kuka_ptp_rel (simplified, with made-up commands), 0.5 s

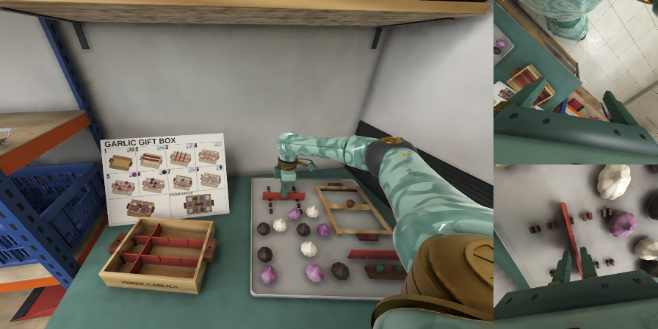R joints 92 67 -98 69 119 -89 -21, 505 -543 48, -1 -1 -100, -75 66 0, 19. L joints 139 41 -77 117 -95 136 -144, 311 155 417, 0 0 -100, 0 100 0, 110. Torso joints 278. Base. Head -40 32. Camera 159 -58 535, 65 -55 -53, -65 -76 0

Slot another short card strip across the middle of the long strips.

R: PTP_REL {A1 -0.80, A2 -0.37, A3 0.06, A4 -0.56, A5 -0.28, A6 0.91, A7 -0.55}
